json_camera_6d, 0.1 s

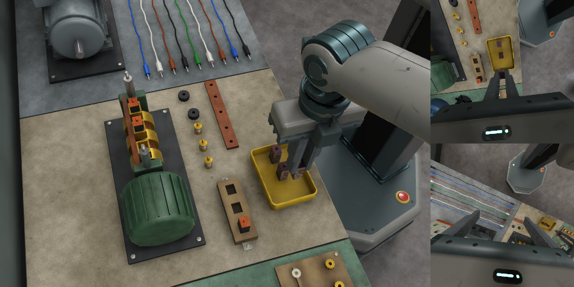R 54 -512 753, -1 53 85, 52 73 -45, 128. L 144 34 726, -2 53 85, 96 -22 15, 15. Camera 763, 2 -53 -85
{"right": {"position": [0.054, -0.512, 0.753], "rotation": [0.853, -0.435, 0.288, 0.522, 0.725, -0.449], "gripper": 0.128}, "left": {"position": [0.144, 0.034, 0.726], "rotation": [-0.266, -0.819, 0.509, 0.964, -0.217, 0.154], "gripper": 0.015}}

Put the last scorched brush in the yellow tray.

{"right": {"position": [0.053, -0.512, 0.753], "rotation": [0.853, -0.435, 0.288, 0.522, 0.726, -0.448], "gripper": 0.128}, "left": {"position": [0.149, 0.052, 0.753], "rotation": [-0.266, -0.818, 0.510, 0.964, -0.218, 0.153], "gripper": 0.000}}
